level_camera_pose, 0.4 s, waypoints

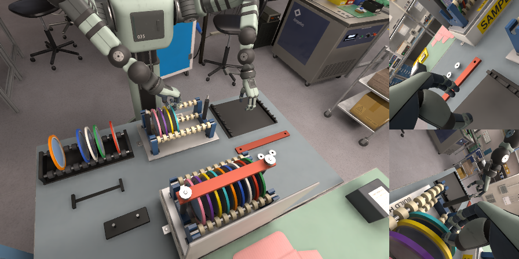R -38 575 571, 11 98 -15, 90 -4 42, 4, tips 12 30 105, 20 47 105, 5 47 105, -8 35 50. L 277 616 662, 0 100 0, -42 0 91, 41, tips 12 -13 104, 20 -66 105, 5 -66 105, -8 -34 55. Base. Camera 734, 7 77 63, 100 -9 0
R490644393511598485590496542004t500500500i500500500m500500500r500500500 L569654416500600500458500591041t500500500i500500500m500500500r500500500 B500500500

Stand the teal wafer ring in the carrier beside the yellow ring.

R489640392510598484593497536008t500498500i500502500m500502500 L569654415500600500458500591042m500501500
